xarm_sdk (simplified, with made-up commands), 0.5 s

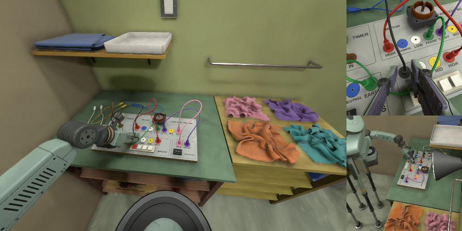R 601 116 64, 50 -36 -78, -59 -81 -1, 26. Base. Camera 237 -15 513, 72 -13 -69, -18 -98 0
arm.set_servo_cartesian([601.4, 115.8, 64.2, -179.6, -38.3, -36.5])
arm.set_gripper_position(185)
base.move(0.0, 0.0, 0.0)

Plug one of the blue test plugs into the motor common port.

arm.set_servo_cartesian([596.7, 119.7, 157.9, -179.8, -43.4, -33.8])
base.move(0.2, 0.1, 0.0)
